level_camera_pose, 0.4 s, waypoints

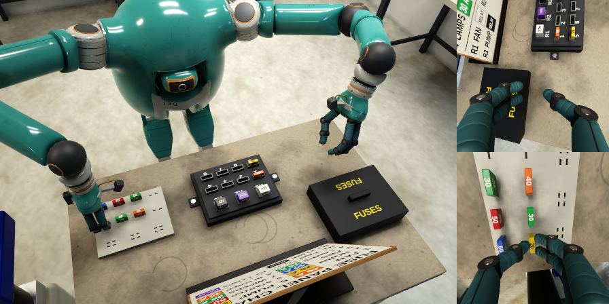R -307 771 375, 3 99 -10, 34 -10 -94, 6, tips 0 -13 146, 12 10 147, -12 10 147. L 274 665 543, -29 90 -33, -39 20 90, 32, tips 0 25 146, 12 -24 147, -12 -24 147. Base. Camera 814, 1 79 61, 100 -1 0
R423693344503599490534490406006t500500500i500500500m500500500 L568666386471590467461520590032t500500500i500500500m500500500 B500500500

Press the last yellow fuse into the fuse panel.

R423690344503599490534490406000t500535476i500471483m500471483
